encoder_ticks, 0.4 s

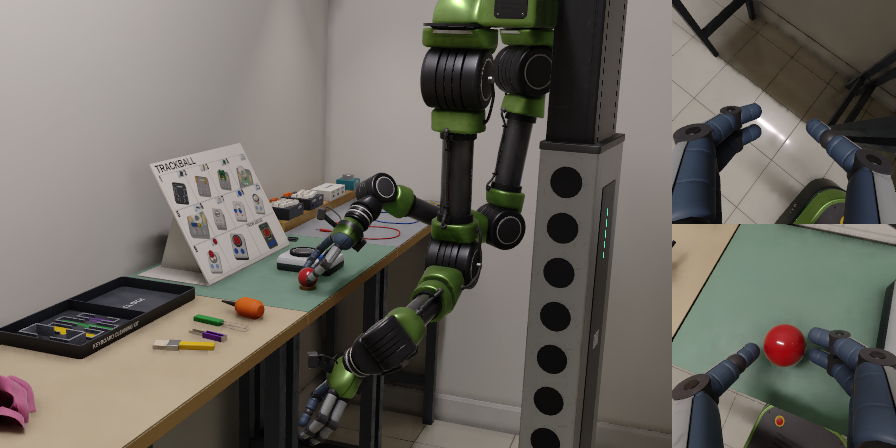R joints -50 1 112 28 -67 95, 409 201 838, 55 32 -77, 51 -86 0, 48, tips 0 -33 145, 12 32 146, -12 32 146. L joints 92 -11 97 49 -101 28, 211 553 659, 44 37 -82, 64 -77 0, 44, tips 0 31 145, 12 -30 147, -12 -30 146. Torso joints 540. Base. Camera -529 1839 1379, 46 -86 -22, -88 -48 2
1477,2062,3325,2372,1284,3126,48,0,-33,145,12,32,146,-12,32,146,3100,1923,3146,2604,896,2362,44,0,31,145,12,-30,147,-12,-30,146,540,0,0,2048

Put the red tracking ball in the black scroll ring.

1477,2060,3319,2374,1292,3121,25,0,-24,144,12,24,146,-12,24,146,3100,1923,3146,2604,896,2362,44,0,31,145,12,-30,147,-12,-30,146,540,0,0,2048
